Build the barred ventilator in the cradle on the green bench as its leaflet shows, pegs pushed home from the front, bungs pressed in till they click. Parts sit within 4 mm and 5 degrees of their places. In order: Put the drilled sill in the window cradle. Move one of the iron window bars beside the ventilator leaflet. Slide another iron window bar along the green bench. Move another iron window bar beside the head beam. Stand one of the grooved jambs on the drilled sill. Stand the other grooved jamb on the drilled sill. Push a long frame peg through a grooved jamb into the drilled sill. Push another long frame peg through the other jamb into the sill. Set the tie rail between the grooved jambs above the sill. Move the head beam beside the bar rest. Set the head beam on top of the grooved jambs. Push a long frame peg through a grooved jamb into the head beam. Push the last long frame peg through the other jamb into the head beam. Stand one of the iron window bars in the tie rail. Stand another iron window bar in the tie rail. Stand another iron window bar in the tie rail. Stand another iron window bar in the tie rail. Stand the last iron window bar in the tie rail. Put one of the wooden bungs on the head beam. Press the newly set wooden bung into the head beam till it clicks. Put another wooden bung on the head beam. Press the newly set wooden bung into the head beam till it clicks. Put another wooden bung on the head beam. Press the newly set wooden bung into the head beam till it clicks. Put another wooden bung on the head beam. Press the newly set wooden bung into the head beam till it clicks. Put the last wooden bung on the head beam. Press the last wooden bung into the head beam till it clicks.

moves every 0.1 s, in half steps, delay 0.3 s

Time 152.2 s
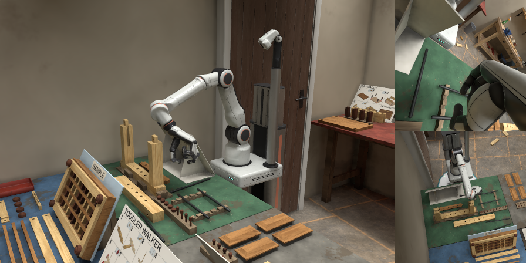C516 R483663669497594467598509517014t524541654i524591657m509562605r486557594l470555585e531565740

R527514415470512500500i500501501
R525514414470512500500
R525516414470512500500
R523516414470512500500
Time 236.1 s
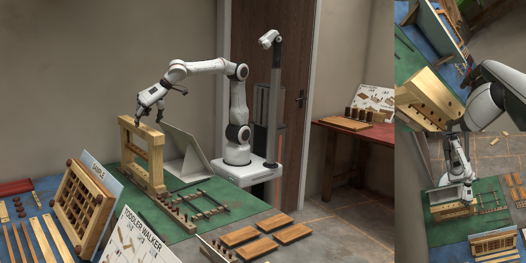C516 R439612685480593532418502443058t522512677i522622679m508562606r486557594l469556584e553559756

R544506437508496503500t501509482i502489482
R542510439510496503500t500504489i502490490
R542516439509496505500t501503491i502490498
R542524439507494507500t502508495i501495500
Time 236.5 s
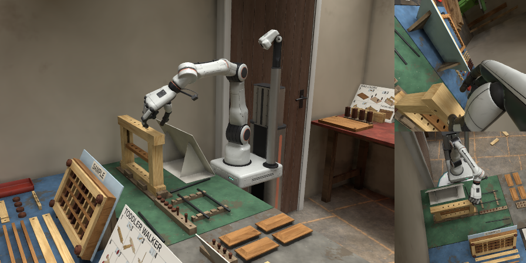C516 R448612671475589537419501441038t522524671i522605666m508562606r486557594l469556584e551560753

R538530440507494507500t502512496i501496500
R533538444509496505500i500498499
R529544445509496505500t500502500i500499500
R527548447509496507500t500500498i501493498m500500498r500500499l501500499
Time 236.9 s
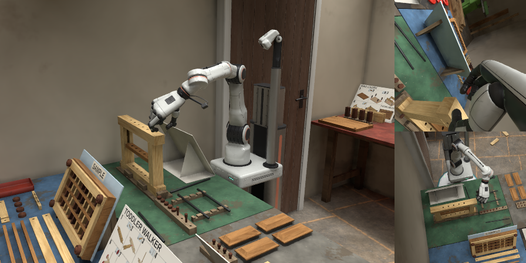C516 R457616657469585542421502438024t523532656i525593657m509562606r486557594l469556584e549561745

R524550449507496507500t500499499i500499500m501500500r500500501l501500500
R522554450507496507500t500501499i500499499m500500501r500500501
R520556452507494507500t500503501i499503501
R522556452509494507500
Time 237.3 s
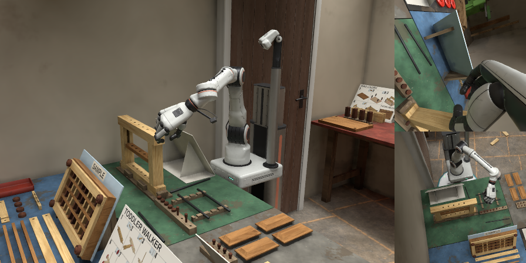C516 R463625644464580547423503436015t524540655i525590656m509562605r486557593l469556584e547563735

R522556454507496507500
R521558456507496507500
R521556456507494509500
R521556456505494509500
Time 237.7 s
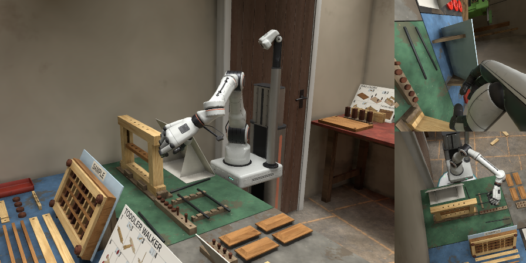C516 R468637633458575551425503434013t524542655i525590657m509562606r486557594l470556584e546568723

R521556456505494509500
R522558454507494509500
R522558454507494509500
R521558458505494509500
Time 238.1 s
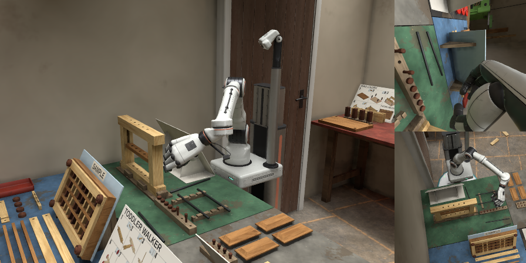C516 R472649623452569554427503432012t524543655i525591657m509562606r486557594l470556584e546574711

R521558462505494509500
R518564466505492507500
R511568475503494506500
R501560490502496504500
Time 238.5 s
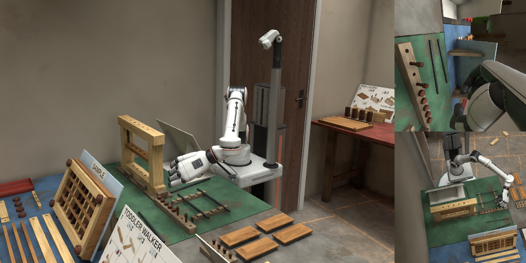C516 R476662613445562556429502429012t524543655i525591657m509562606r486557594l470556584e548584699

R496550502500496502500
R495526507
R497508506
R500498502500500500500
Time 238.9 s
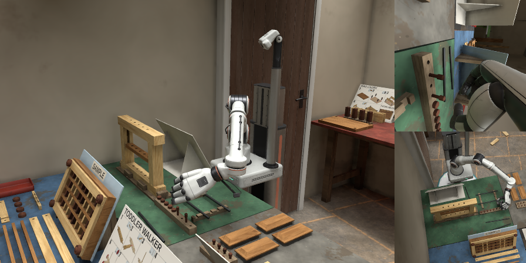C516 R478677607441558556432501427012t524543655i525591657m509562606r486557594l470556584e549592691

R502498502
hold
hold
hold
